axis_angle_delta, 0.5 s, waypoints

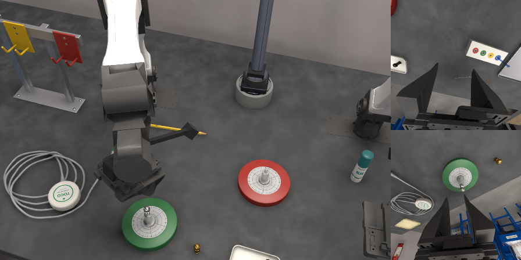R 415 -171 126, 21 -13 -97, 54 84 0, 36. L 397 295 111, -3 -3 -100, 0 100 -3, 75. Camera 814 34 827, -62 -15 -77, -22 97 -2

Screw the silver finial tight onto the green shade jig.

right position: -2.5 -1.0 2.7; rotation: -0.20 -0.47 0.86 0.7
left position: 0.0 0.0 0.0; rotation: 0.04 -0.23 -0.97 0.1
